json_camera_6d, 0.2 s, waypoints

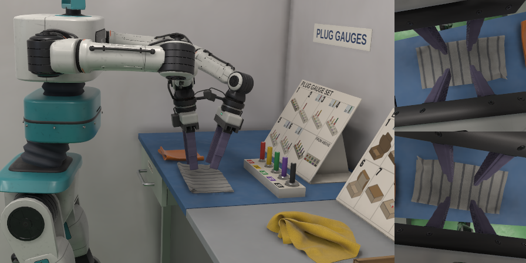R -16 96 1666, 11 96 25, 19 23 -95, 50. L 47 94 1678, -33 93 16, -19 -24 95, 50. Base. Camera 1350, 3 -97 -23
{"right": {"position": [-0.016, 0.096, 1.666], "rotation": [0.976, -0.149, 0.156, 0.188, 0.232, -0.954], "gripper": 0.050}, "left": {"position": [0.047, 0.094, 1.678], "rotation": [-0.926, -0.279, -0.255, -0.191, -0.236, 0.953], "gripper": 0.050}, "base": [0.000, 0.000, 0.000]}

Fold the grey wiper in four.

{"right": {"position": [-0.017, 0.122, 1.672], "rotation": [0.978, -0.150, 0.146, 0.179, 0.235, -0.955], "gripper": 0.050}, "left": {"position": [0.046, 0.121, 1.684], "rotation": [-0.929, -0.276, -0.247, -0.184, -0.233, 0.955], "gripper": 0.050}, "base": [0.000, 0.000, 0.000]}
